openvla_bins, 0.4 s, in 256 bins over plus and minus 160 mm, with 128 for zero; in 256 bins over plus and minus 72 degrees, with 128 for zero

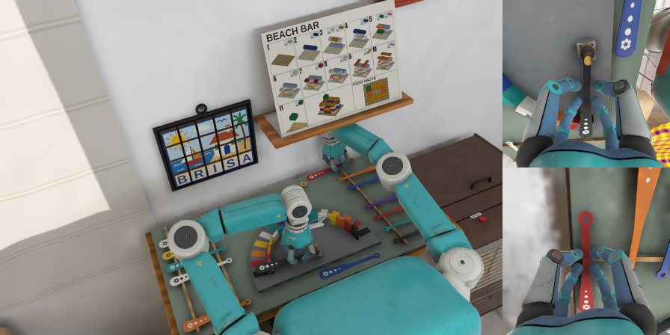R 315 -11 1557, 28 67 69, -37 74 -57, 18, tips 0 -16 123, 17 0 123, 0 16 124, -17 0 123. L 135 254 1237, 9 77 64, 87 25 -43, 25, tips 0 20 123, 19 0 122, 0 -19 123, -19 0 123. Base. Camera 1061, -11 -76 -64

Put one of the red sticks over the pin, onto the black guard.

128 128 128 128 128 128 0 128 134 125 119 128 123 128 119 123 137 128 122 128 126 127 128 128 128 66 128 128 128 127 128 128 128 129 128 129 128 128 128 128 128
